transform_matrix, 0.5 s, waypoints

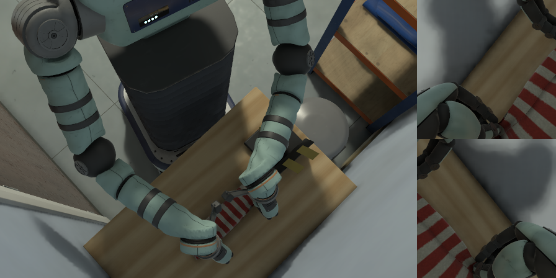R 539 -144 57, -29 -10 -95, 90 31 -31, 0, tips 14 35 103, 18 47 105, 4 46 104. L 499 3 56, -30 -5 -95, -93 -18 31, 0, tips 14 -35 103, 18 -46 105, 4 -43 104. Base. Camera 533 -165 1335, -18 10 -98, 48 88 0
right matrix: -0.329 0.898 -0.291 0.539 0.944 0.314 -0.100 -0.144 0.001 -0.308 -0.951 0.057; gripper: 0.000; thumb: 0.014 0.035 0.103; index: 0.018 0.047 0.105; middle: 0.004 0.046 0.104
left matrix: 0.187 -0.934 -0.304 0.499 -0.982 -0.180 -0.050 0.003 -0.008 0.308 -0.951 0.056; gripper: 0.000; thumb: 0.014 -0.035 0.103; index: 0.018 -0.046 0.105; middle: 0.004 -0.043 0.104
base: 0.000 0.000 0.000

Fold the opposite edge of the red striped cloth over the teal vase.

right matrix: -0.329 0.899 -0.288 0.545 0.944 0.314 -0.100 -0.143 0.001 -0.305 -0.952 0.044; thumb: 0.014 0.047 0.098; index: 0.017 0.037 0.101; middle: 0.004 0.043 0.103
left matrix: 0.187 -0.935 -0.302 0.506 -0.982 -0.180 -0.052 0.005 -0.006 0.306 -0.952 0.044; thumb: 0.014 -0.049 0.098; index: 0.017 -0.036 0.101; middle: 0.004 -0.040 0.103
